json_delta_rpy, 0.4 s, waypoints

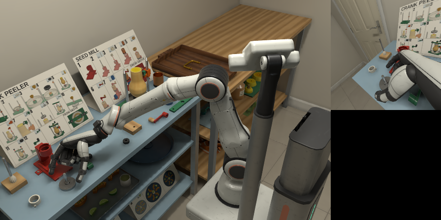R 551 451 54, -26 72 -65, 94 33 0, 67, tips 22 8 177, 22 130 178, 9 62 106, -14 57 94, -31 55 85. Base. Camera -325 853 985, 53 -60 -59, -77 -64 -4

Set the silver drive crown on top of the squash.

{"arm": {"position": {"x": -0.9, "y": 2.5, "z": -3.4}, "rotation": {"roll": 0.1, "pitch": 0.0, "yaw": -0.1}, "grip": 0.42, "thumb": {"thumb_x": -0.5, "thumb_y": 5.6, "thumb_z": -0.1}, "index": {"index_x": -0.5, "index_y": -8.8, "index_z": 0.0}, "middle": {"middle_x": 0.0, "middle_y": 0.0, "middle_z": -0.1}, "ring": {"ring_x": 0.0, "ring_y": 0.0, "ring_z": -0.1}, "little": {"little_x": 0.5, "little_y": 0.1, "little_z": -0.7}}}
